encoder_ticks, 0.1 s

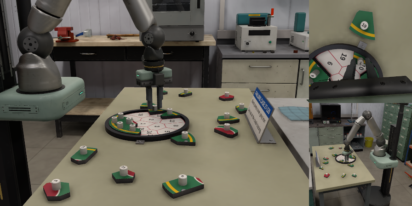R joints -10 28 -14 125 14 28 42, 448 -15 36, 1 0 -100, 84 54 0, 24. Torso joints 513. Base. Camera 599 -1070 354, -14 95 -28, 99 14 -2
1935,2369,1890,3474,2210,2361,2531,24,513,0,0,2048

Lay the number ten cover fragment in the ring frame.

1925,2341,1879,3462,2190,2401,2533,32,513,0,0,2048
